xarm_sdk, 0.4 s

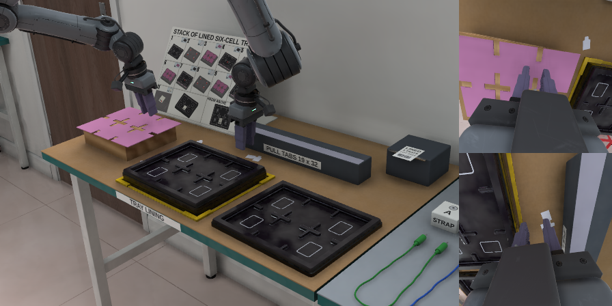R 340 -27 55, -1 12 -99, 100 10 0, 28. L 268 299 102, 21 0 -98, 0 -100 0, 24. Base. Camera -727 -1087 732, 62 66 -42, 70 -71 -7
right.set_servo_cartesian([340.4, -27.4, 55.4, -179.9, -6.9, 95.5])
right.set_gripper_position(257)
left.set_servo_cartesian([267.5, 299.4, 102.3, 180.0, -12.1, -0.1])
left.set_gripper_position(214)
base.move(0.0, 0.0, 0.0)

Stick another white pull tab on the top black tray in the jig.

right.set_servo_cartesian([360.5, -14.7, 36.1, -180.1, -8.0, 105.9])
left.set_servo_cartesian([267.6, 299.5, 102.3, 179.9, -12.1, -0.1])
